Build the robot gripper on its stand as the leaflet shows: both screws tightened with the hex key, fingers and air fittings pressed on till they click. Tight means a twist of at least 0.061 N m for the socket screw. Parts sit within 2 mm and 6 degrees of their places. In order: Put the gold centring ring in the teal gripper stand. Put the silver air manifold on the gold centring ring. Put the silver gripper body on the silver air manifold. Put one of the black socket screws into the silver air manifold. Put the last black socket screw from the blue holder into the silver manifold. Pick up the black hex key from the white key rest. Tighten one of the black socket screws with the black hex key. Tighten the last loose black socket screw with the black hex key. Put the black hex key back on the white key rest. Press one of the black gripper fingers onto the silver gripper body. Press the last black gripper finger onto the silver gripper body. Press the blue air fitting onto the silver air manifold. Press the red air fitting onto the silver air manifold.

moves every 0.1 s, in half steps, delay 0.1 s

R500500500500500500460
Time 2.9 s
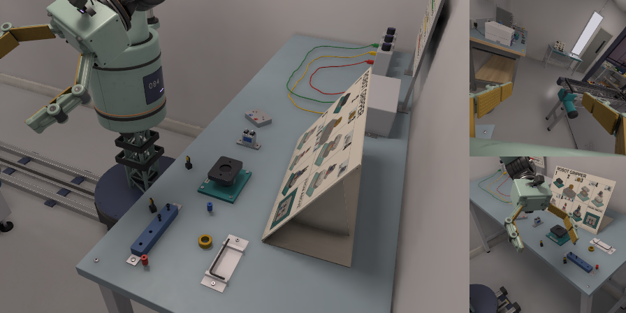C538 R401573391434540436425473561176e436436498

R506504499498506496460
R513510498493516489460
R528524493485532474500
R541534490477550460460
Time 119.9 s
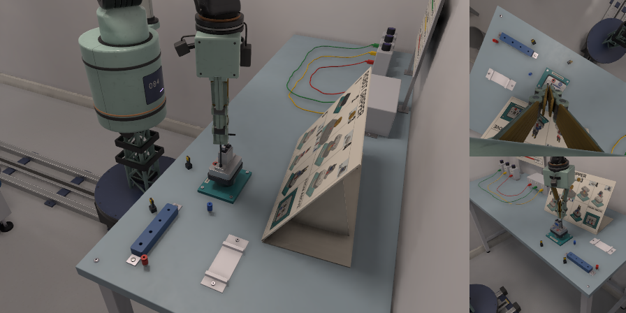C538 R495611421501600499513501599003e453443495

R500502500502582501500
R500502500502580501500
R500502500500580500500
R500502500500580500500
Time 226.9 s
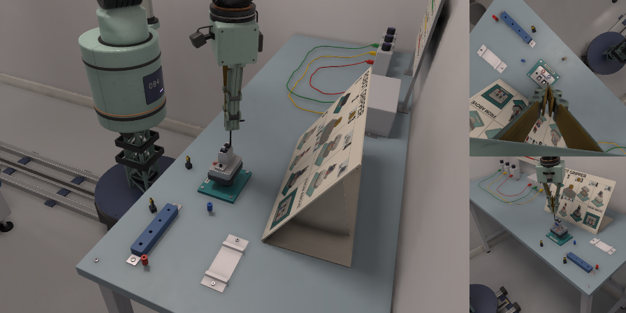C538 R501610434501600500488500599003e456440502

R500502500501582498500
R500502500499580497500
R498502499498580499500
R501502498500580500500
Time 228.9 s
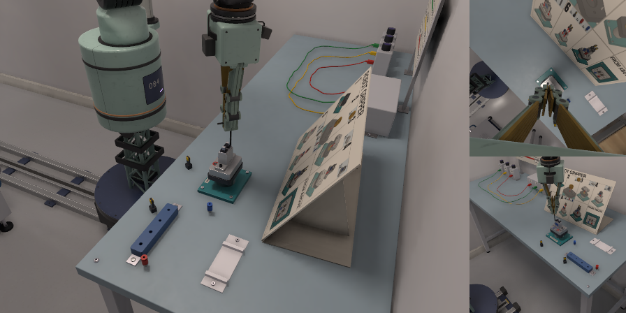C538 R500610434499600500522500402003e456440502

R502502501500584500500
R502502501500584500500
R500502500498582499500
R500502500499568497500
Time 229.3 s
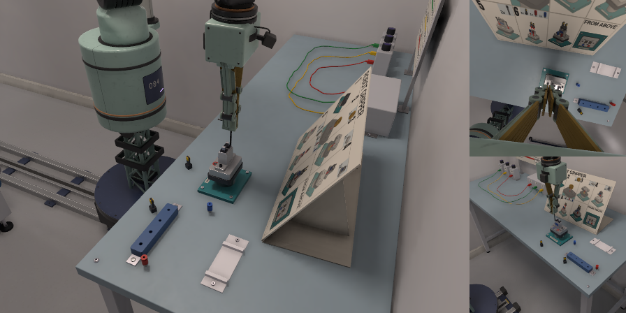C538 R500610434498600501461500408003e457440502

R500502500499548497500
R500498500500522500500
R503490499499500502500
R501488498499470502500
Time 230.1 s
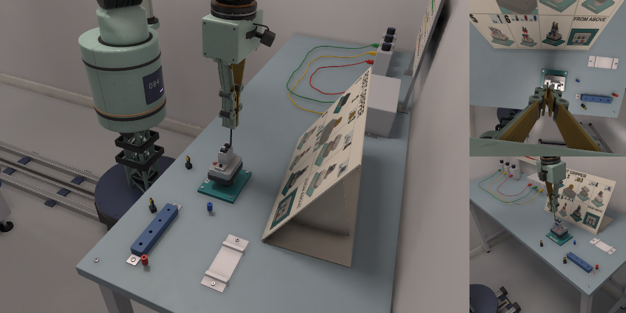C538 R500608434499600500462500408003e456439503

R501500498500416500500
R501500498500418500500
R501500498500418500500
R500500500500418500500
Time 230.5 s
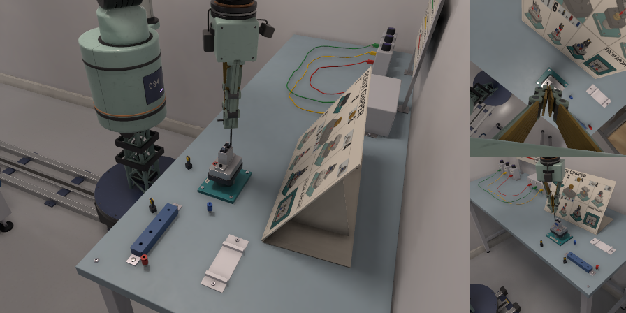C538 R500608434499600499523500403003e456439503

R500500500500418500500
R501500498500420500500
R501502498500420500500
R500502500500418500500
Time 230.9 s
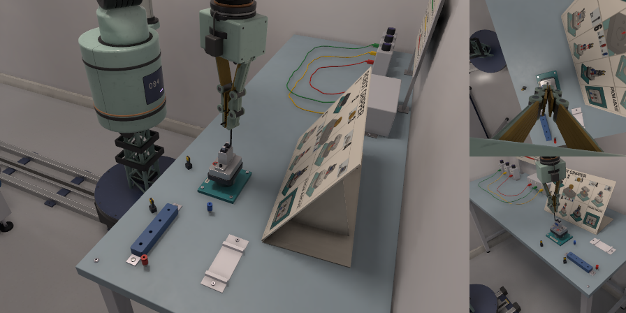C538 R500608434500600499574500433003e456439503

R500500500500418500500
R500498500500418500500
R502500501499418502500
R502500501499418502500
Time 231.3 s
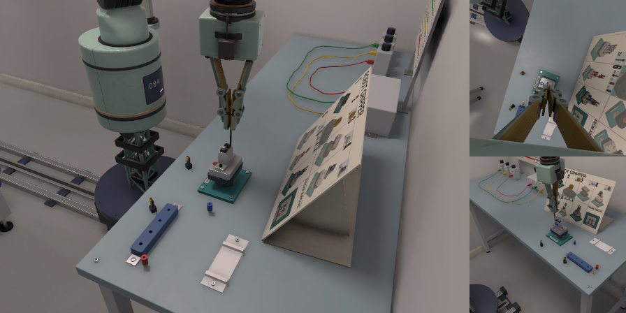C538 R500609434500600499599500487003e455439503

R502500501500420500500
R500500500500418500500
R500500500500418500500
R502500501500418500500
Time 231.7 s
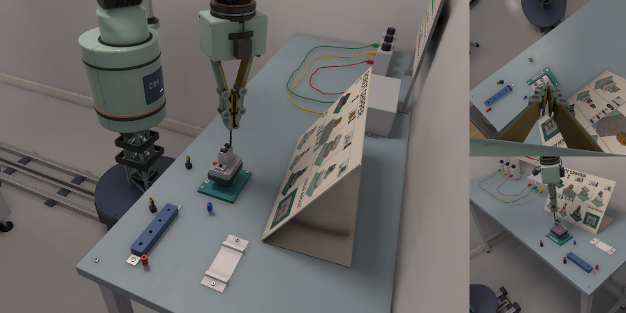C538 R501609434500600499589500546003e455439503

R502500501500420500500
R502502501500418500500
R499500502500418500500
R499500502500418500500
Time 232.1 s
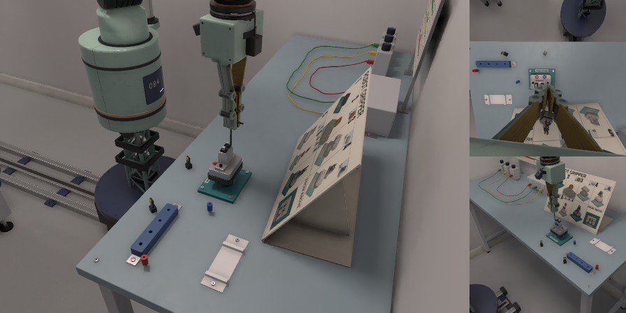C538 R501609434501600499546500589003e455439503

R499500502500418500500
R500500500500418500500
R500500500500420500500
R499500502500420500500
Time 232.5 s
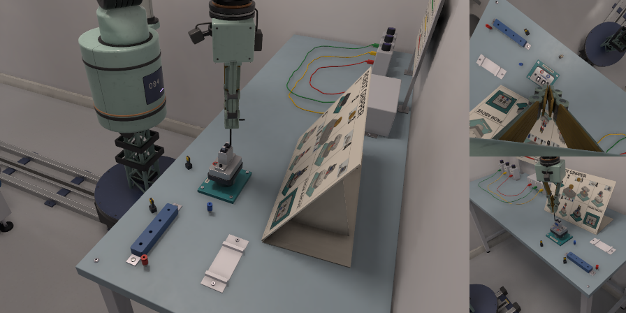C538 R501609434501600500487500599003e455439503

R500502500500418500500
R500500500500418500500
R500500500500418500500
R499500502499418502500
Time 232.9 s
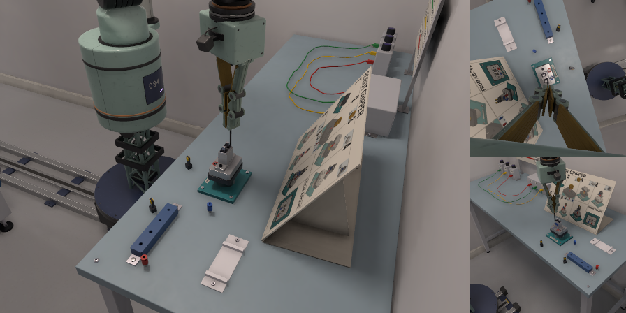C538 R501609434501600501433500574003e455439502

R499500502499418502500
R500500500500424500500
R498500499500452500500
hold
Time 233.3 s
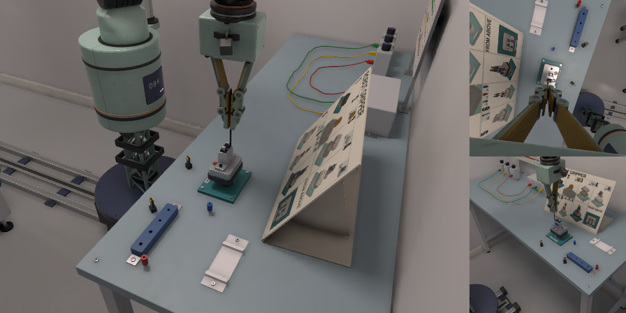C538 R501609435500600501403500524003e456439502

R500500500500498500500
hold
hold
R500504500
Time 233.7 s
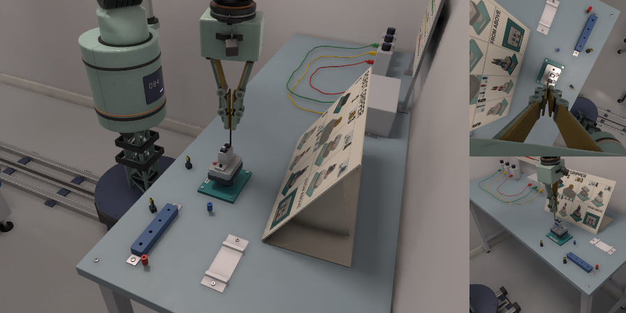C538 R500609434500600501401500516003e456439502

R500508500
R500508500500498500500
hold
hold
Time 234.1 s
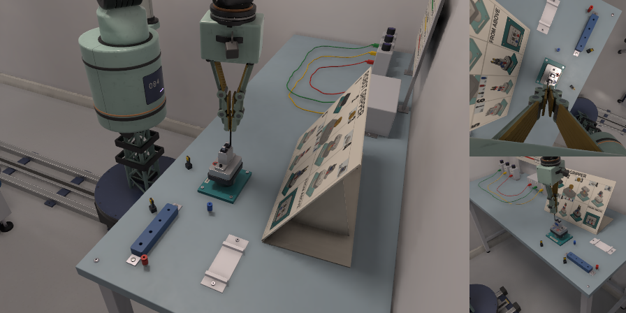C538 R500610434500600501401500516003e456440502

R500502500500536500500
R500502500500570500500
R500502500500584500500
R502502501500584500500
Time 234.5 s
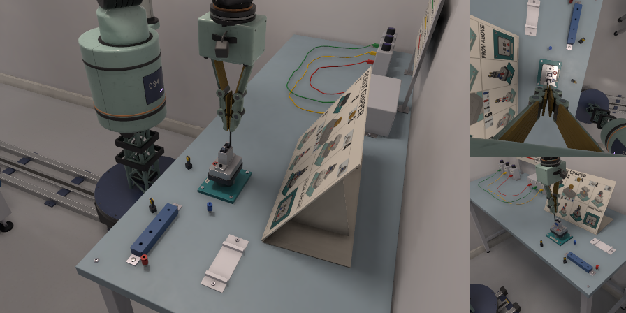C538 R501610434500600501411500546003e456440502

R503502499500584500500
R501502498500584500500
R500502500501582498500
R500502500501580498500
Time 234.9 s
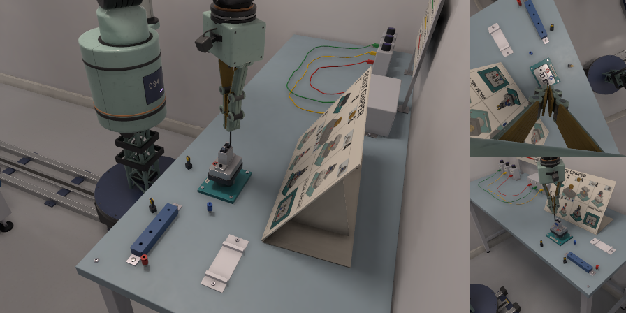C538 R501610434500600500455500590003e456440502

R500502500500580500500
R501502498500582500500
R501502498500582500500
R500502500501580498500
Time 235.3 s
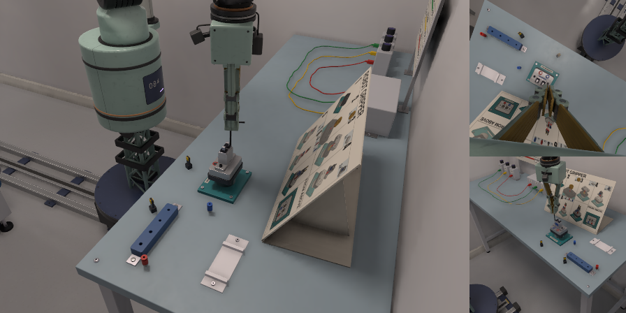C538 R501610434500600499514500599003e456440502

R500502500501580498500
R500502500498582499500
R500502500500582500500
R501502498500580500500
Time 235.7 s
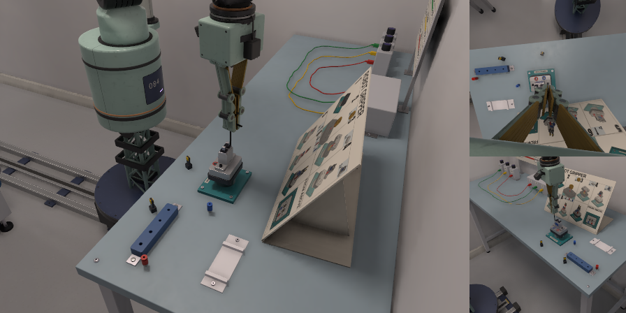C538 R501610434501600499568501574003e456439502

R499502497501580498500
R498502499501582498500
R498502499498582499500
R500502500500582500500
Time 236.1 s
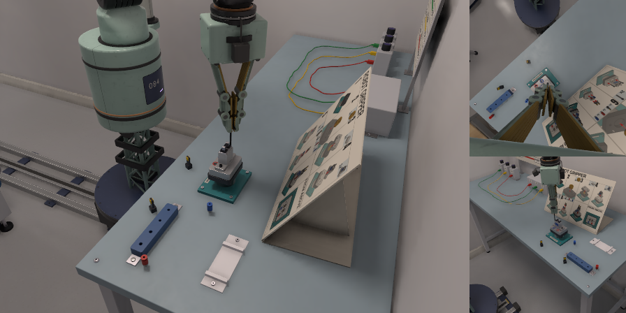C538 R501610434500600499597500522003e456440502

R500502500500580500500
R498502499501580498500
R497502501498580499500
R499502502500582500500
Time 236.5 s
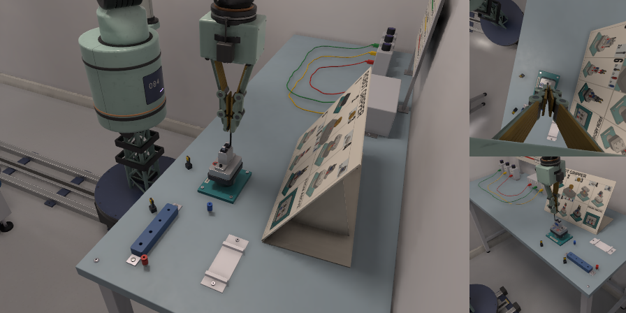C538 R500610434500600499593500464003e456440502

R500502500500582500500
R500502500501582498500
R500502500501582498500
R500502500500584500500
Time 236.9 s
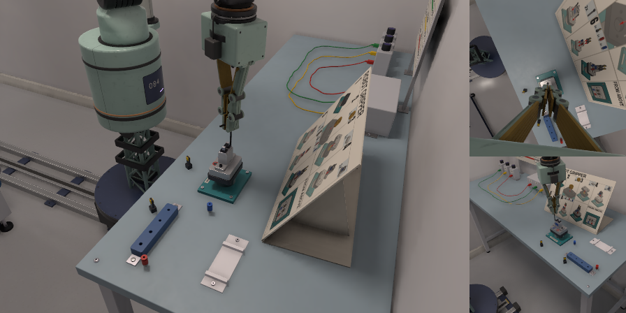C538 R500610434499600499556500417003e456440502

R500502500500584500500
R499502502498584499500
R499502502499584497500
R500502500501584498500
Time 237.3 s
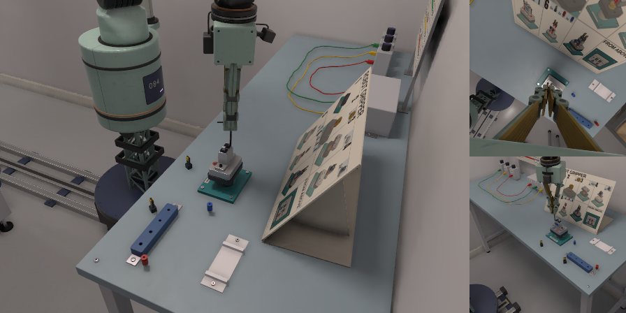C538 R500610434499600500497499400003e457440502

R502502501502584501500
R502502501500584500500
R502502501498568499500
R500502500499544497500
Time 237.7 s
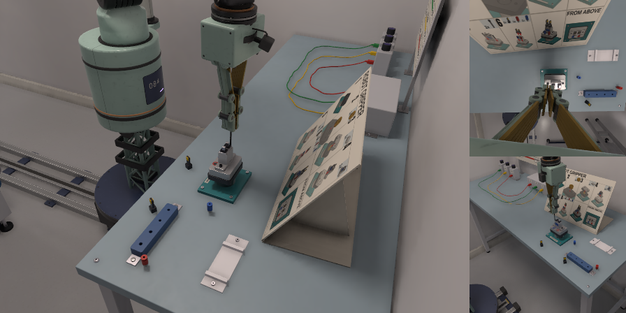C538 R500610434499600500440500420003e456440502

R501496498
R501490498500498500500
R500488500499466502500
R500492500498436499500
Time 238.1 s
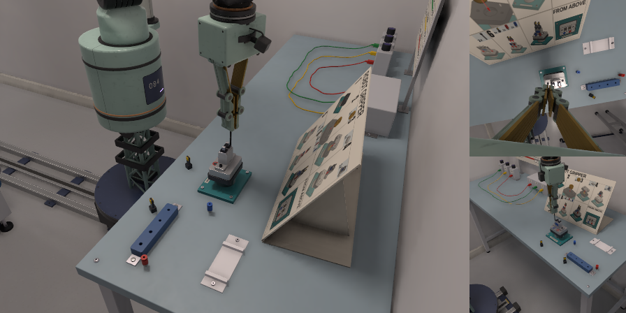C538 R500609434499600501433500426003e456440502

R500498500500420500500
R499500497500416500500
R501500498500416500500
R501500498500416500500
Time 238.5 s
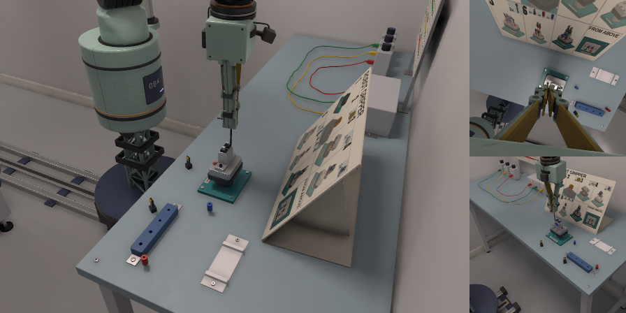C538 R500609434499600500486500401003e456439503

R501500498500418500500
R501500498500420500500
R500500500500420500500
R500500500500418500500
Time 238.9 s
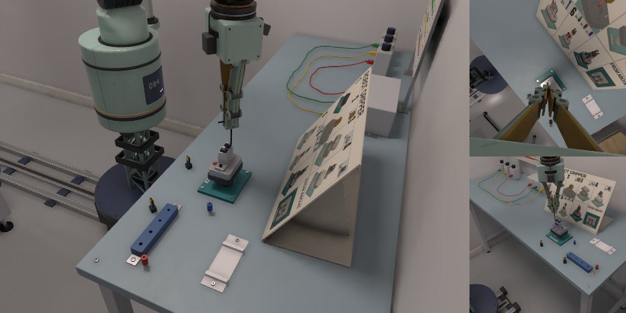C538 R500609434499600500545500410003e456439503

R500500500500418500500
R501500498500418500500
R501500498500420500500
R501500498499420502500
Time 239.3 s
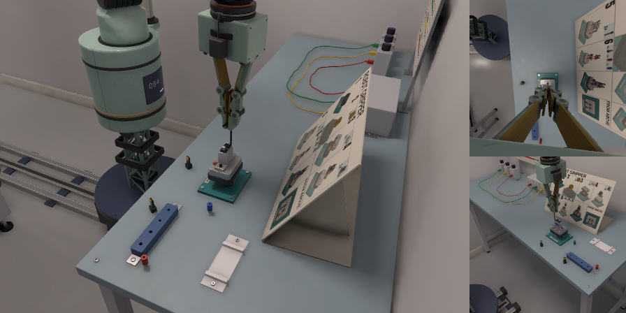C538 R500609434500600499588500452003e456439503

R500502500499418502500
R502500501500418500500
R502500501500418500500
R500500500500418500500
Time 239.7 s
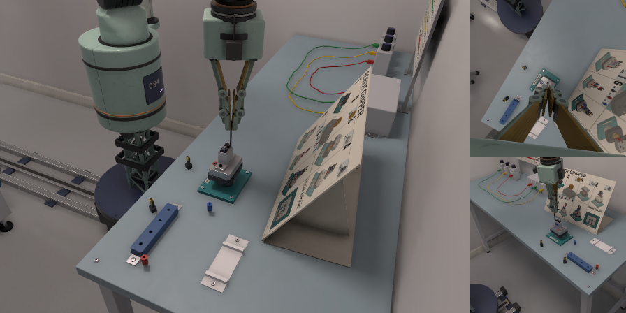C538 R501609434500600499599500510003e456439503

R500500500500418500500
R500500500500420500500
R501500503500420500500
R501502503500418500500
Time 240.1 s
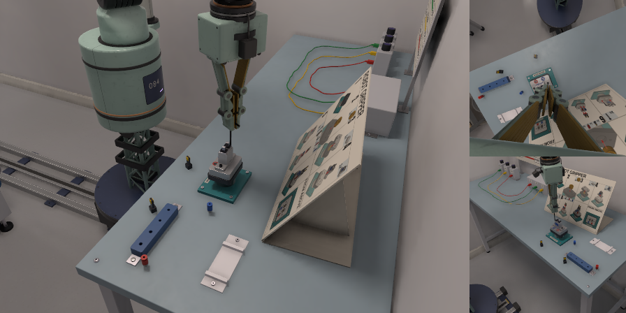C538 R501609434500600499576500565003e456439503

R502500501500418500500
R500500500500418500500
R500500500500420500500
R499500502500420500500
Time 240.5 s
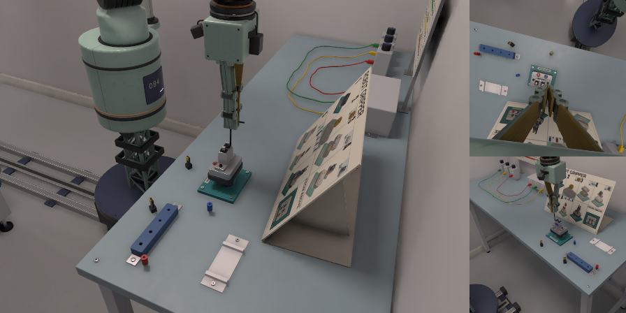C538 R501609434501600499525500597003e455439503

R501500503500418500500
R499500502500422500500
R500500500500448500500
hold
